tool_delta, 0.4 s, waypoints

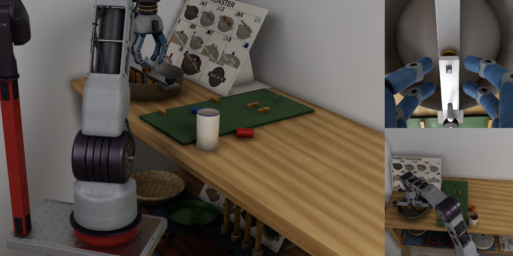R -128 550 1876, 0 100 2, 82 -1 57, 37, tips 18 -26 146, 18 27 146, -18 26 146, -18 -27 147. Camera 656, 1 38 92, 100 -2 0

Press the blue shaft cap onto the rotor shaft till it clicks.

R467504460495507520501t500499500i500500500m500500501r500500500
